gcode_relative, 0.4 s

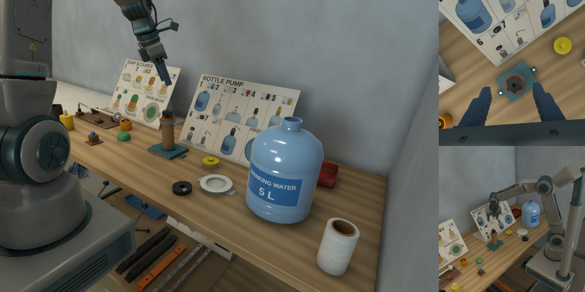R 537 145 274, 33 -13 -93, -51 -86 -6, 56. Base. Camera -71 -474 429, 76 49 -42, 56 -83 5

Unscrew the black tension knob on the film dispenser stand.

G91 G1 X6.7 Y5.4 Z-19.5 A4.6 B7.6 C-12.9 S55.8
